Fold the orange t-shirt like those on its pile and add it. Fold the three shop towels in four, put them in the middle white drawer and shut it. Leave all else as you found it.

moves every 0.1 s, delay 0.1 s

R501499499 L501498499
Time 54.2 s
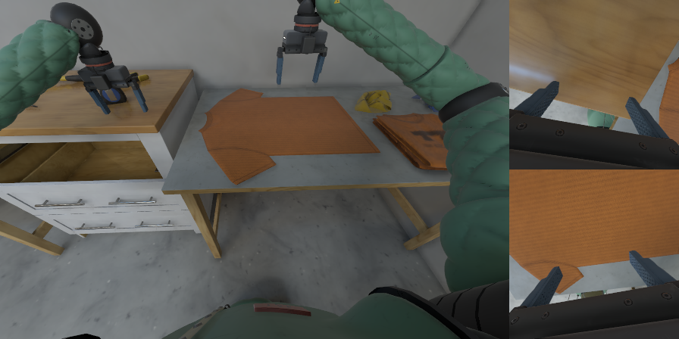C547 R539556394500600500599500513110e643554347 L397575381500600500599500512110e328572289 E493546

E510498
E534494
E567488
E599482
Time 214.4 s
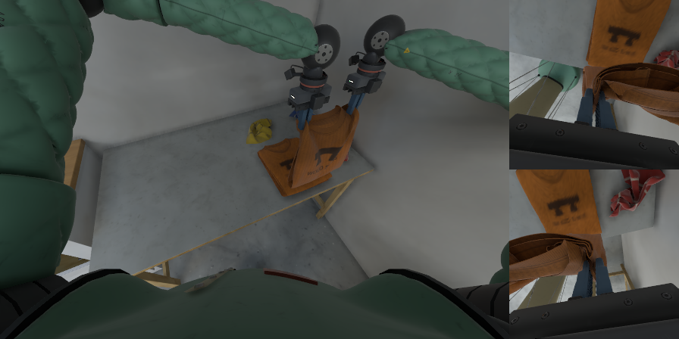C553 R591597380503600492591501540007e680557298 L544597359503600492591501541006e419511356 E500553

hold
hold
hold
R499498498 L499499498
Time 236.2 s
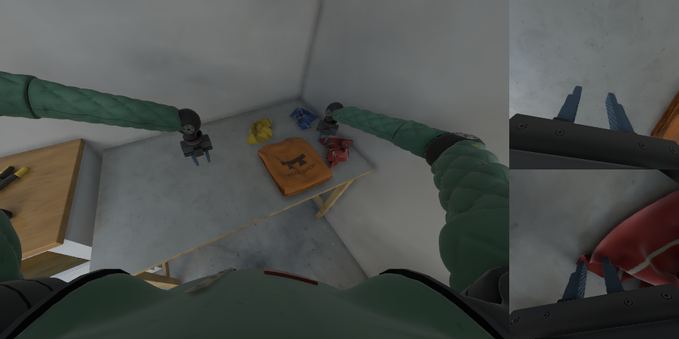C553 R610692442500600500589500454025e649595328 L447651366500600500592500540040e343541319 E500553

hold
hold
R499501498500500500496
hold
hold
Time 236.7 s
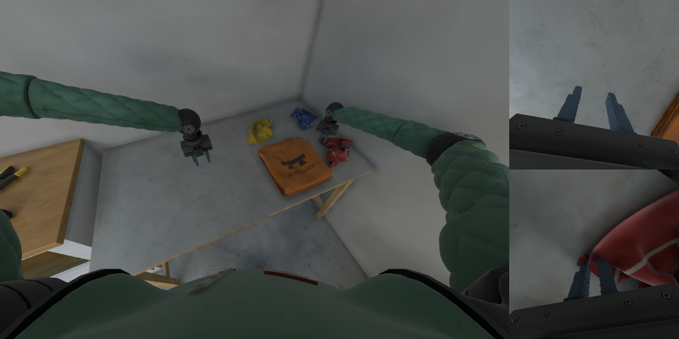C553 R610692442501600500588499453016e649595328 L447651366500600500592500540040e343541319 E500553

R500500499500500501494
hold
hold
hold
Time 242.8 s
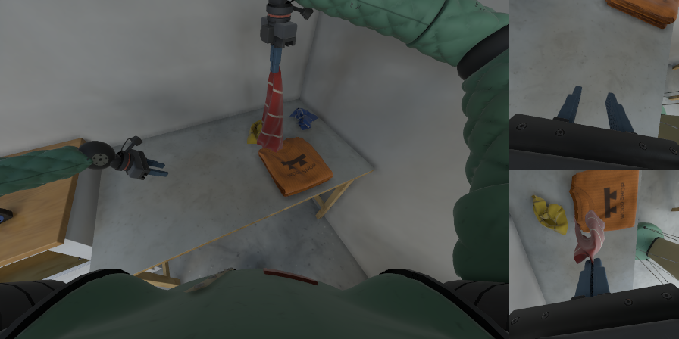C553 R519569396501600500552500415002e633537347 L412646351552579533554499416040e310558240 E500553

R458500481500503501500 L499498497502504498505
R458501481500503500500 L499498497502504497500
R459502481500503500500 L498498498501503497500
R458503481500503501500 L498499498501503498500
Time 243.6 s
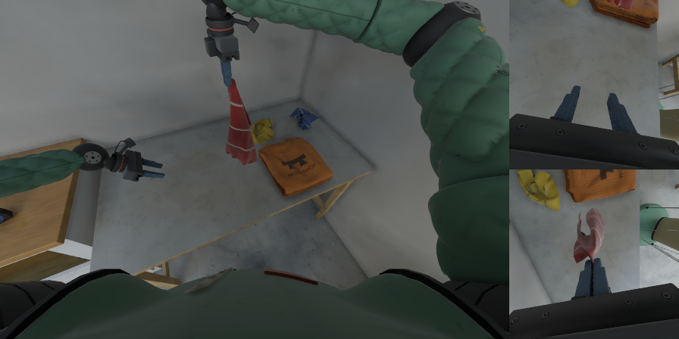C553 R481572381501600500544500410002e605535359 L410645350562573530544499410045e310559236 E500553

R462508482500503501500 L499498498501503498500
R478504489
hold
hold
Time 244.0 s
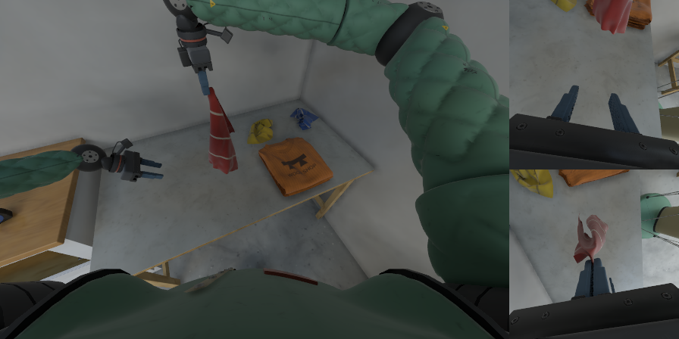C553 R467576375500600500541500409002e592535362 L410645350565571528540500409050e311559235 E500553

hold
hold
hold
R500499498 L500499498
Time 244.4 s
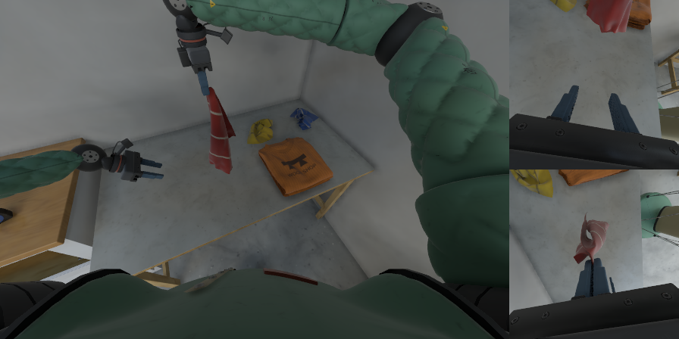C553 R467576375500600500541500409002e592535362 L410645350565571528540500409050e310559235 E500553

R502498497
hold
hold
R502499499
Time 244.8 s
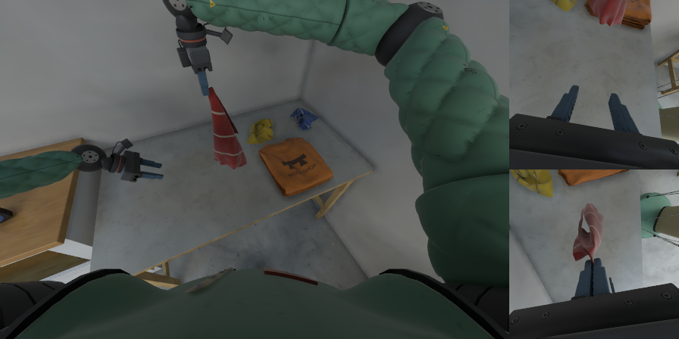C553 R467575374500600500541500409002e592535362 L410645350565571528540500409050e311559235 E500553

hold
hold
L501499498
hold
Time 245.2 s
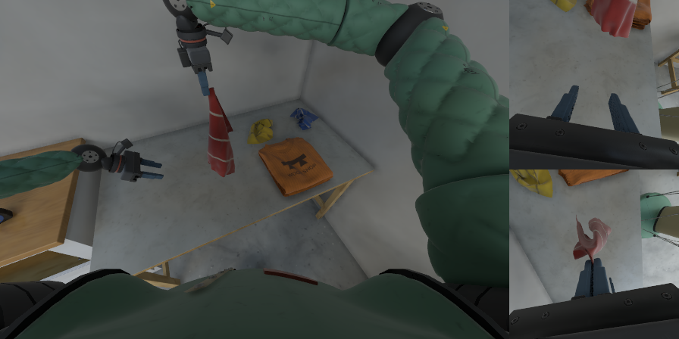C553 R467576374500600500541500409002e592535362 L410645350565571528540500409050e310559235 E500553

hold
hold
hold
hold
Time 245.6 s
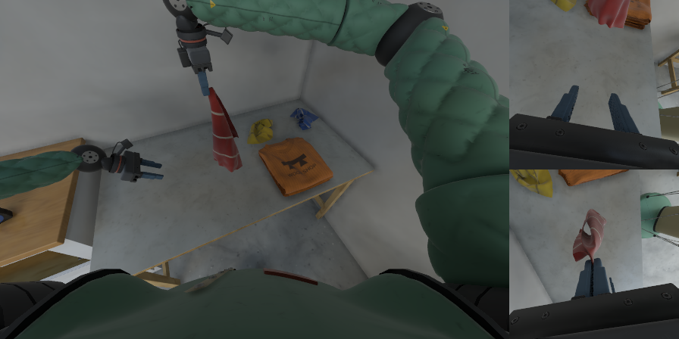C553 R467576374500600500541500409002e592535362 L410646349565571528540500409050e310559235 E500553

hold
hold
hold
hold
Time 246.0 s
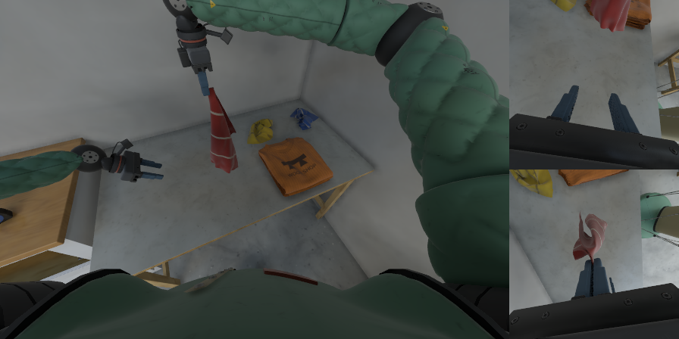C553 R467576374500600500541500409002e592535362 L410646349565571528540500409050e310559235 E500553

hold
hold
hold
hold
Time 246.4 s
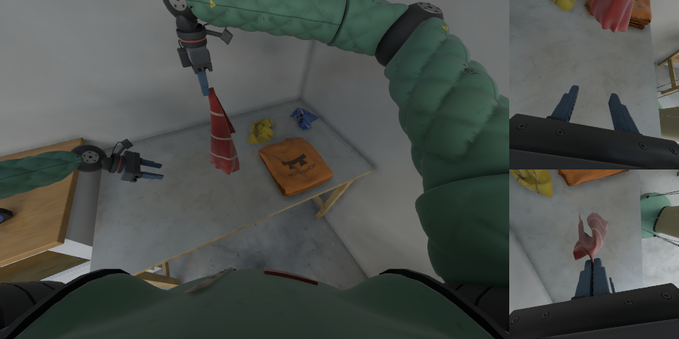C553 R467576374500600500541500409002e592535362 L410646349565571528540500409050e310559235 E500553

hold
hold
hold
hold
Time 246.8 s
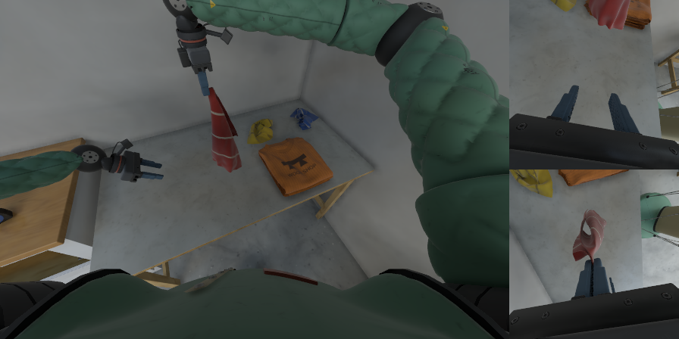C553 R467576374500600500541500409002e592535362 L410646349565571528540500409050e310559235 E500553

hold
hold
hold
hold
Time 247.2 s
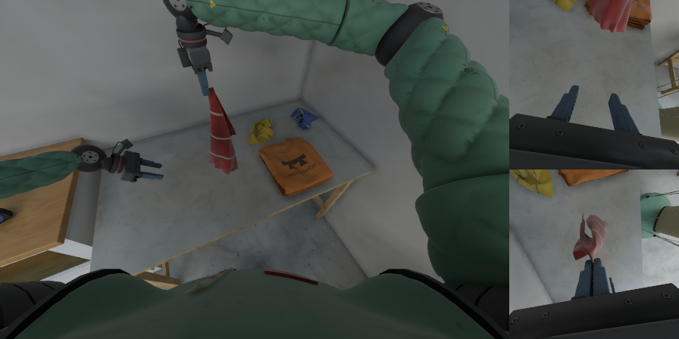C553 R467576374500600500541500409002e592535362 L410646349565571528540500409050e310559235 E500553

hold
hold
hold
hold
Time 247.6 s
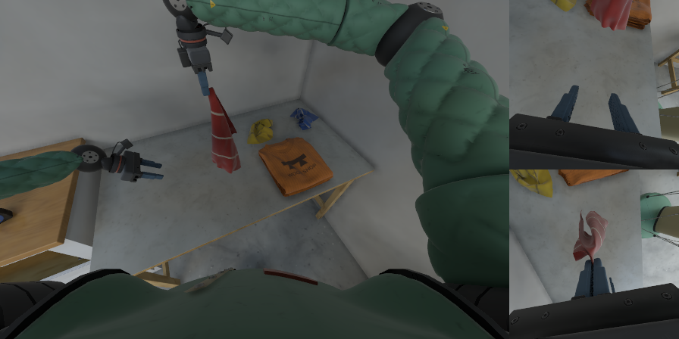C553 R467576374500600500541500409002e592535362 L410646349565571528540500409050e310559235 E500553

hold
hold
hold
hold
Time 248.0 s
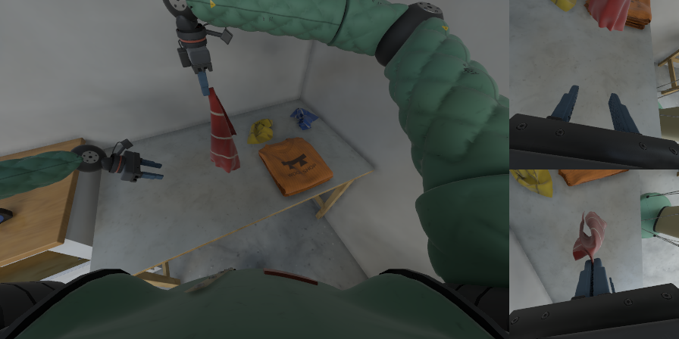C553 R467576374500600500541500409002e592535362 L410646349565571528540500409050e310559235 E500553

hold
hold
hold
hold
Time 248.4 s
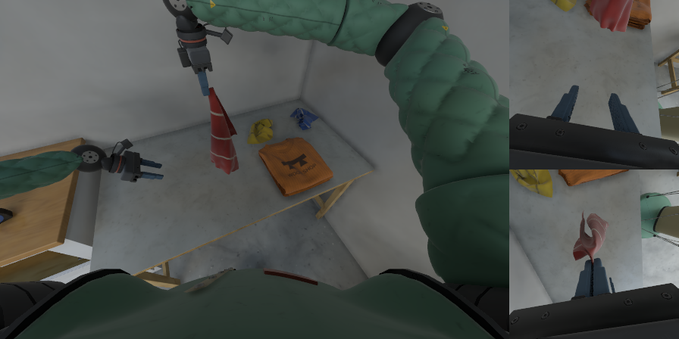C553 R467576374500600500541500409002e592535362 L410646349565571528540500409050e310559235 E500553

hold
hold
hold
hold
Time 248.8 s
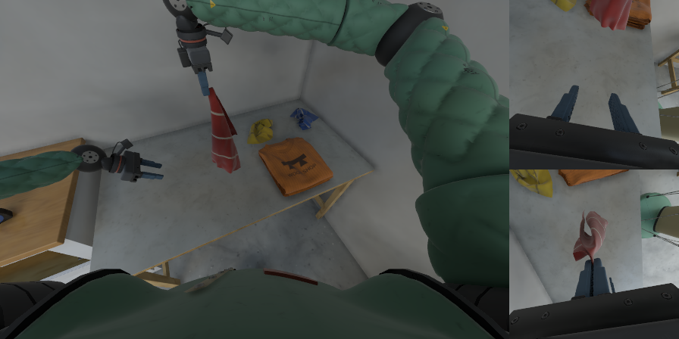C553 R467576374500600500541500409002e592535362 L410646349565571528540500409050e310559235 E500553

hold
hold
hold
hold
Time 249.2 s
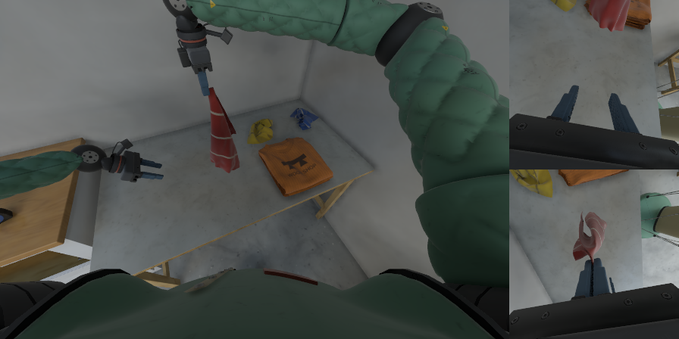C553 R467576374500600500541500409002e592535362 L410646349565571528540500409050e310559235 E500553

hold
hold
hold
hold
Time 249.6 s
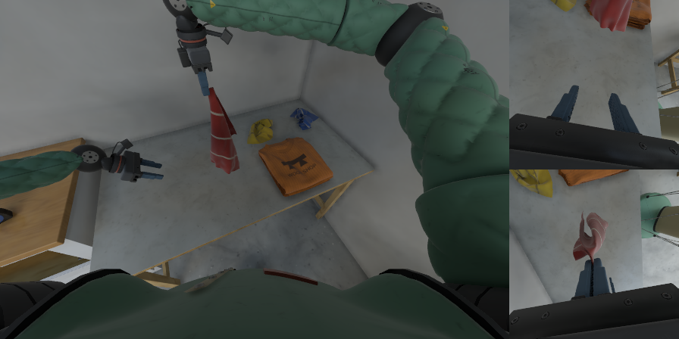C553 R467576374500600500541500409002e592535362 L410646349565571528540500409050e310559235 E500553

hold
hold
hold
hold
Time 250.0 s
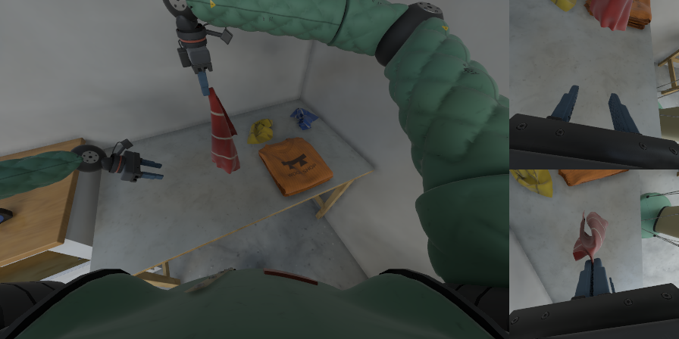C553 R467576374500600500541500409002e592535362 L410646349565571528540500409050e310559235 E500553

hold
hold
hold
hold
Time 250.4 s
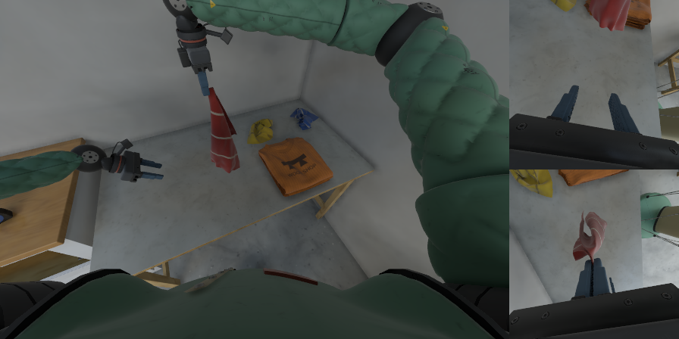C553 R467576374500600500541500409002e592535362 L410646349565571528540500409050e310559235 E500553

hold
R501498498501493500500 L505499501501501498500
R501498498501487500500 L508499503502502496500
R501499499500485500500 L508499504502502495500
R501499499500484500500 L508499505501502495500
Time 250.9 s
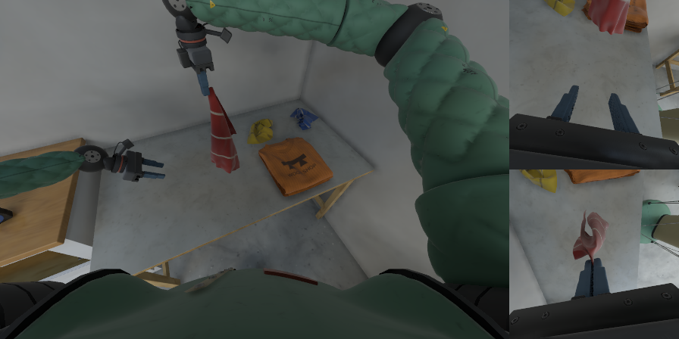C553 R467576374500600501552500415002e592536362 L412646351568567528539500408050e311559237 E500553

R501498499500483500500 L509500505501502495500
R502498499500484500500 L508499504502502495500
R502498498500484500500 L508499503502502496500
R501498498500484500500 L508499504502502496500
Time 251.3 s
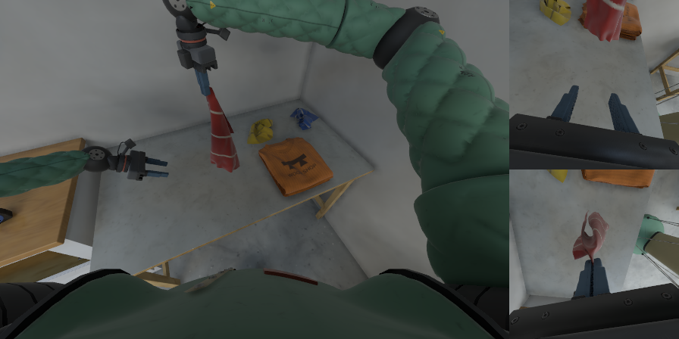C553 R467576374500600500572500430002e592537362 L415646353574561527536499407050e311559241 E500553

R501498499500484500500 L508499504502502495500
R501499499500484500500 L508499504501502495500
R501499498500484500500 L509499504501502495500
R501498498500484500500 L509500504502502495500
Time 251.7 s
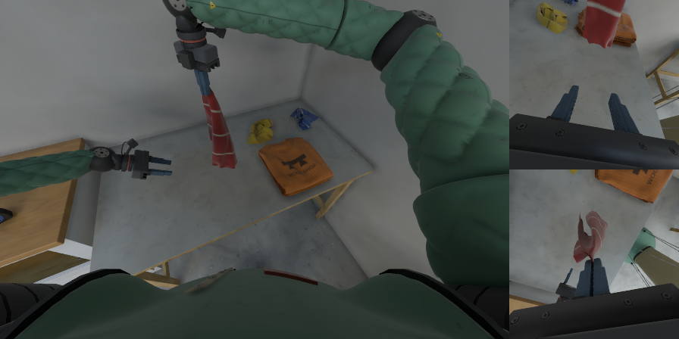C553 R467576374500600500586500449002e592538362 L418647355579556526533498405050e311559246 E500553

R501498499500484500500 L508500504502502495500
R502498499500484500500 L508498504502503495500
R502499498500484500500 L509499504501503495500
R501499498500484500500 L508499504501502496500
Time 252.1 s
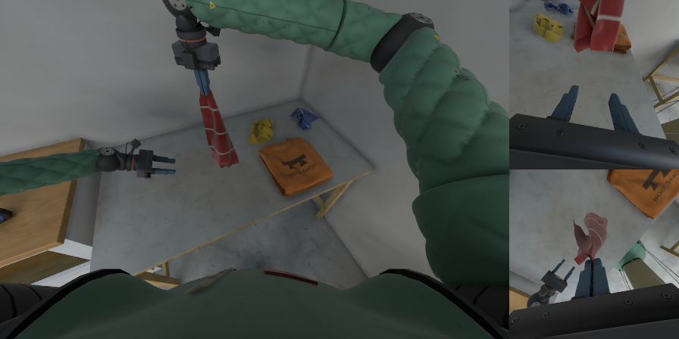C553 R467575374500600500596500472002e592540362 L421647358584548524529498404050e312560251 E500553

R501498498500484500500 L508499504502502496500
R501498498500484500500 L508499504502502495500e504510515
R501498499500484500500 L508500504501502495500e504511516
R501498499500485500500 L508500503501502495500e504511515
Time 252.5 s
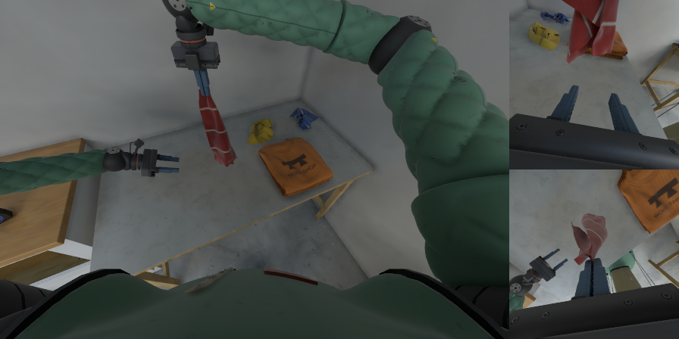C553 R467576374500600500600500496002e591541362 L424648360588542523526498403050e313562256 E500553

R501499498500486500500 L508498504502502496500e504516511
R502498498500486500500 L508499503501502496500e504518510
R502498498500486500500 L507500503501502496500e504521508
R501498499500486500500 L507499504502502496500e504523506
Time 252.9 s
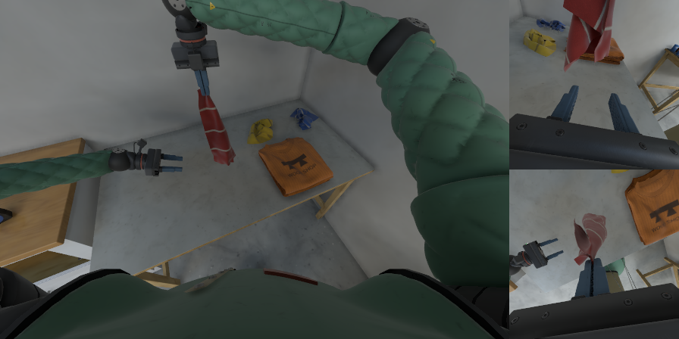C553 R467575374500600500598500518002e591541362 L427648362591536520522498403050e314567258 E500553

R501499499501485500500 L508500503502502495500e505524507
R501499499501484500500 L508500504501502495500e505524507
R501499499500484500500 L508500504501502495500e505524506
R501498499500484500500 L508499504502502495500e506524507
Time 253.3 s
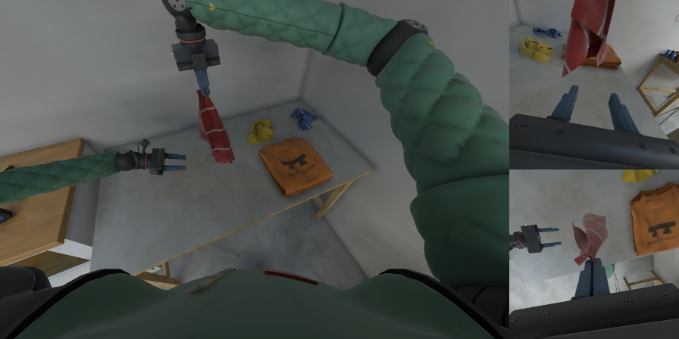C553 R467576374500600501592499540002e591542363 L430649364594529518519499402050e315575259 E500553

R502498498500484500500 L508499504502502495500e507525507
R502498498500484500500 L509499504502502495500e508526508
R501498499500487500500 L507500503501501496500e506520506
Le505514506
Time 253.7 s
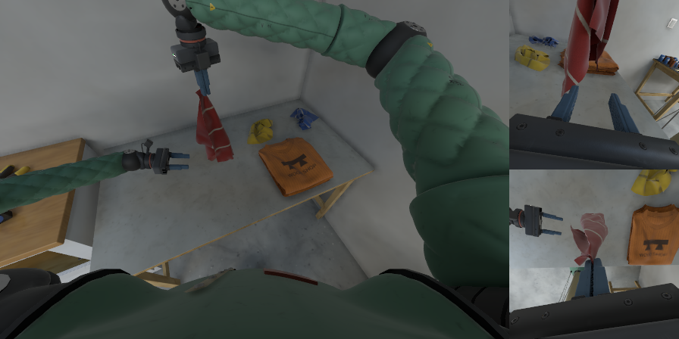C553 R467576374500600500580499561002e591543363 L434649366597521515516500401050e317584260 E500553

L501498500
hold
hold
hold
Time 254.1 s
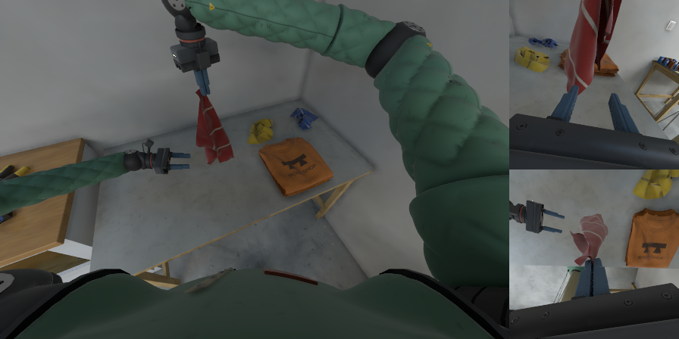C553 R467575374501600500578499563002e590543363 L434649366597520515516500401050e318586260 E500553

hold
R503499499 L501498500
hold
L502498499
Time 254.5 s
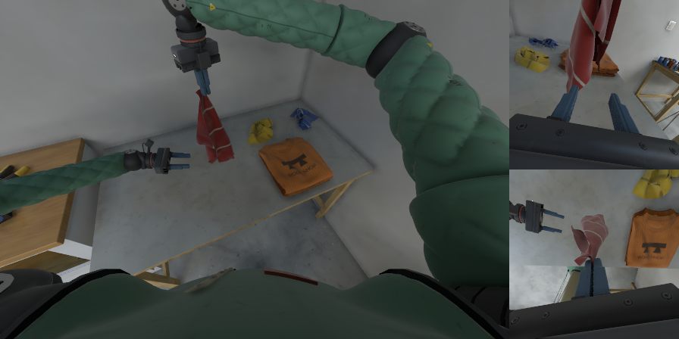C553 R467576374501600500578499563002e591543363 L434649367597520516516500401050e318586260 E500553

hold
R501498498
hold
hold
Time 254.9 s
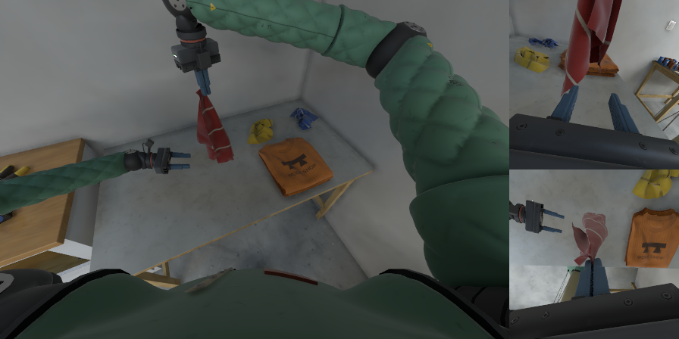C553 R467576374501600500578499563002e591543363 L434649367597520516516500401050e318586260 E500553

hold
hold
hold
hold
